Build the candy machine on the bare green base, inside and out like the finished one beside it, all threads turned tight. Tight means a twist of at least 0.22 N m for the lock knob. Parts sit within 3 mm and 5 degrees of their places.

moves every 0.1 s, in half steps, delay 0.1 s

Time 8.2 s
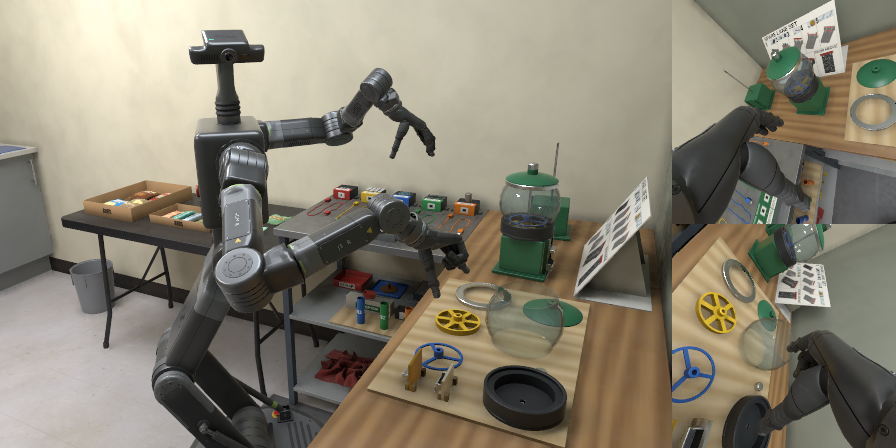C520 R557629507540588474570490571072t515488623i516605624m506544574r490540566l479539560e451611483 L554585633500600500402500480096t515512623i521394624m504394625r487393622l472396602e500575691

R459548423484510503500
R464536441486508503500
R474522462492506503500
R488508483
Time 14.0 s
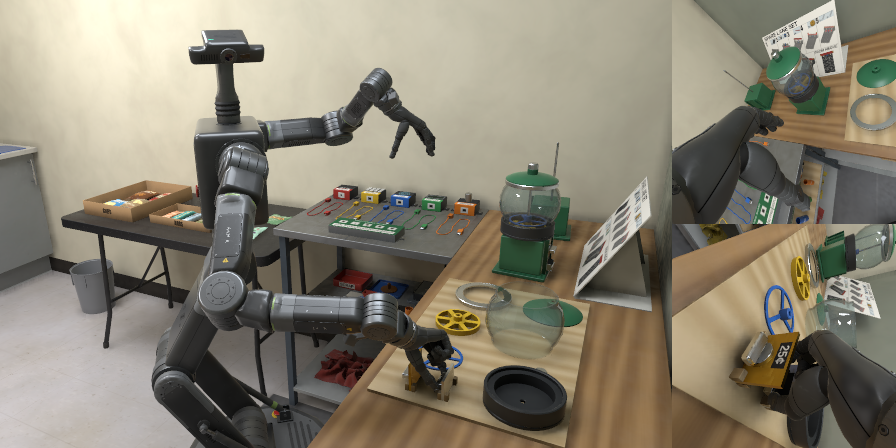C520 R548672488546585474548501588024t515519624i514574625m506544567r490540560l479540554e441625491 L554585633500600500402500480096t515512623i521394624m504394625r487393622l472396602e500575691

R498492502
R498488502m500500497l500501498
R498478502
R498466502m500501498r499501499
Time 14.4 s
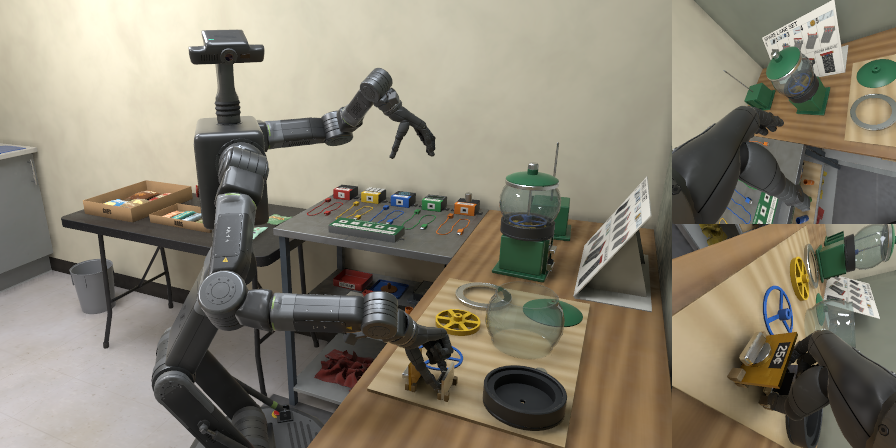C520 R548671488546585474548501588024t515519624i514574625m506544564r490541557l478541552e441625490 L554585633500600500402500480096t515512623i521394624m504394625r487393622l472396602e500575691

R496450496500502498500
R493436489500506498500
R487418471500514500500r500502499l500501499
R482406455500522500500
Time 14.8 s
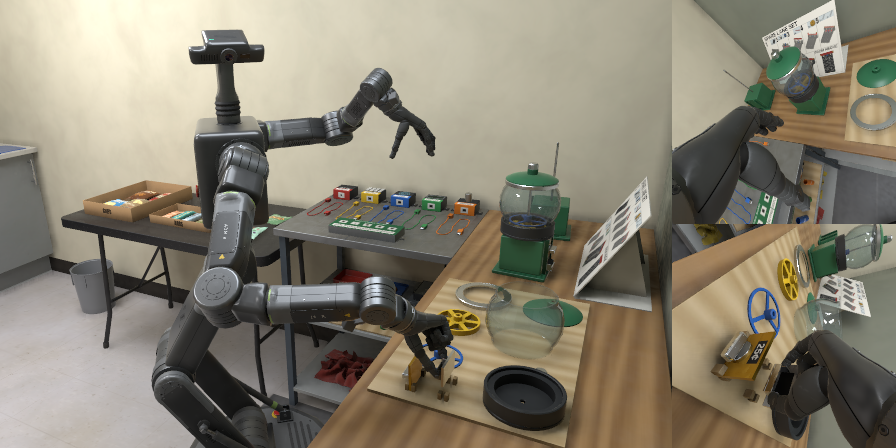C520 R547661486546584473550500586025t515519624i514574625m506545563r490541557l478541552e440622489 L554585633500600500402500480096t515512623i521394624m504394625r487393622l472396602e500575691

R475398442500528500500
R472398434500532500500
R471400430500534500500
R471402426498536500500
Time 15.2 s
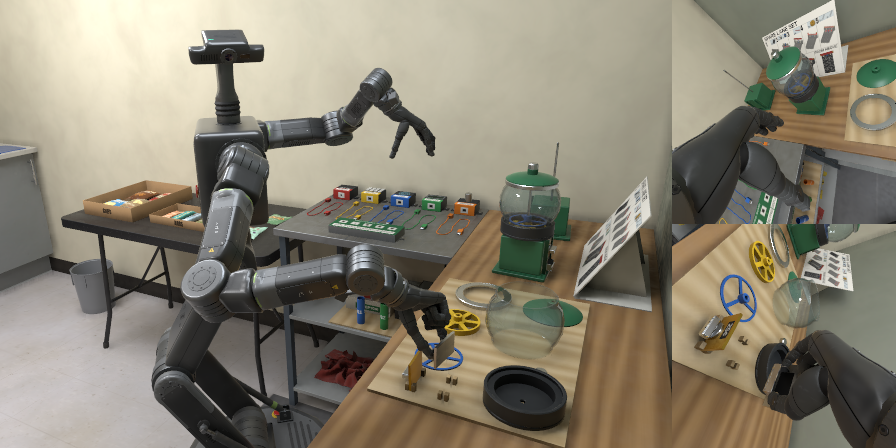C520 R542642474540585465566500575025t515519624i514574625m506545563r490543556l478542551e436617486 L554585633500600500402500480096t515512623i521394624m504394625r487393622l472396602e500575691

R471406424498536502500
R471408424500536502500
R471408424500538500500
R471408424498538500500
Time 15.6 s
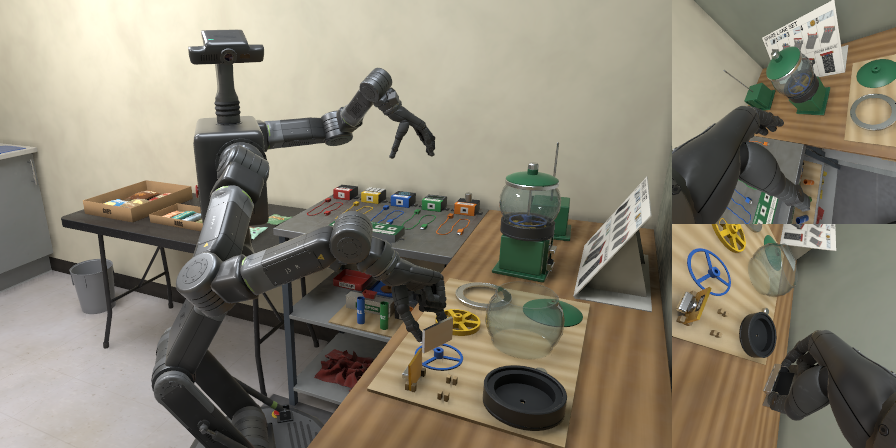C520 R536624458530585457582500557025t515519624i514574625m506545563r490543556l478542551e436612483 L554585633500600500402500480096t515512623i521394624m504394625r487393622l472396602e500575691

R471408424498538500500
R471406422500538500500e518454480
R471406422500536500500e522454482
R471408424498536502500e529452483
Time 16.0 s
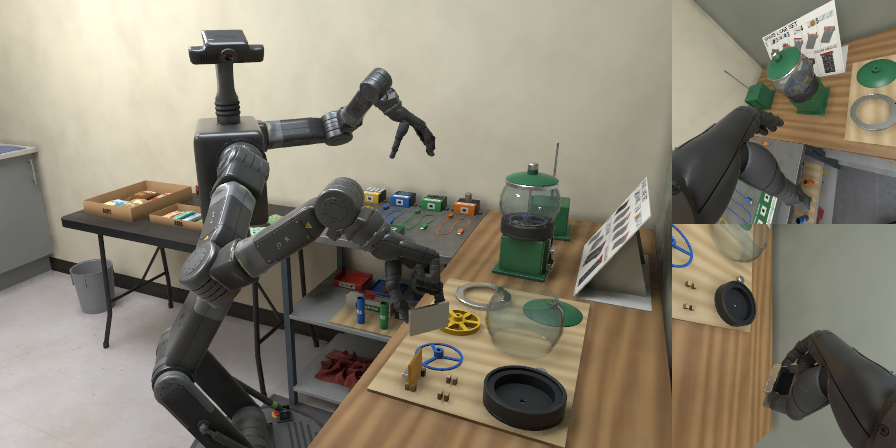C520 R530607443518585451594500534025t515519624i514574625m506545563r490543556l478542551e439606480 L554585633500600500402500480096t515512623i521394624m504394625r487393622l472396602e500575692

R471408424498536502500e535452485
R471406422498538500500e537444485
R474418434498532500500t501528492
R479436450498526500500
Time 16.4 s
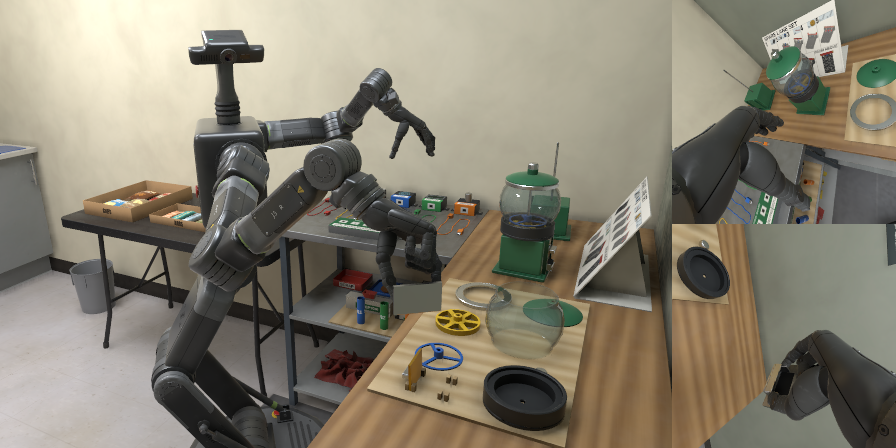C520 R524589427505585448599500510025t515519624i514574625m506545563r490543556l478542551e445596477 L554585633500600500402500480096t515512623i521394624m504394625r487393622l472396602e500576692

R487462471498516502500
R495482488
hold
hold
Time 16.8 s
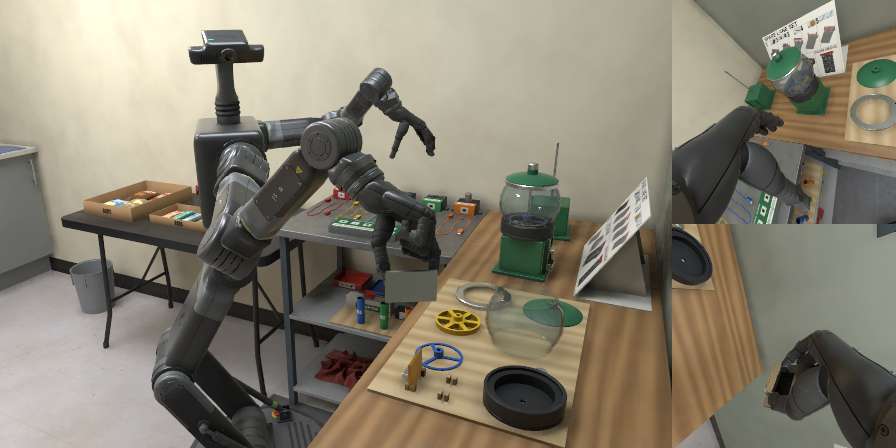C520 R521583421499585447600501501025t514519624i514574625m506545563r490543556l478542551e449590476 L554585633500600500402500480096t515512623i521394624m504394625r487393622l472396602e500575692

hold
B500500502
B502500506
B504501513
B506501521
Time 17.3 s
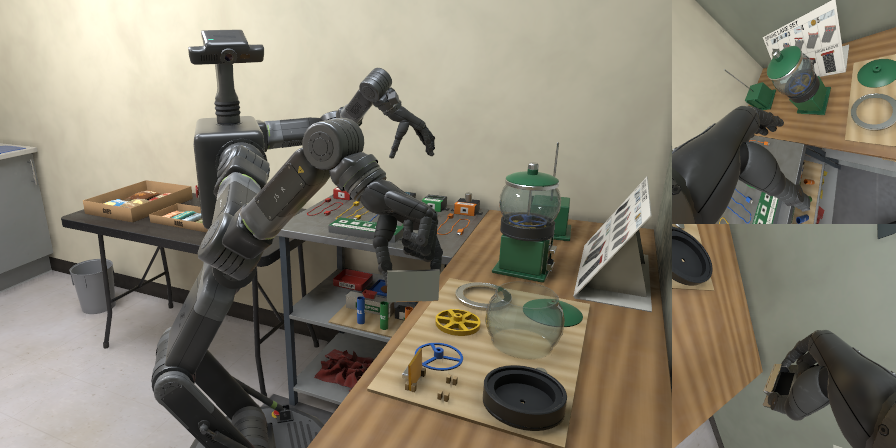C520 R523583422500585447600501501025t514519624i514574625m506545563r490543556l478542551e450590476 L553585634500600500402500480096t515512623i521394624m504394625r487393622l472396602e500576692

B508501528
B510501535
B512502541
B514502548
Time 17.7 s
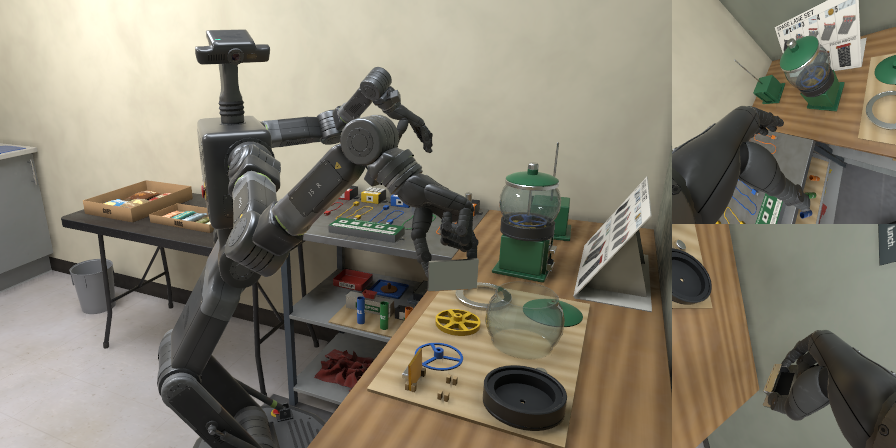C520 R540583431504585447600501509025t514519624i514574625m506545563r490543556l478542551e464590479 L554585645500600500404500472096t515512623i521394624m504394625r487393622l472396602e496576699

B516502555
B517503559
B519504564
B520504569
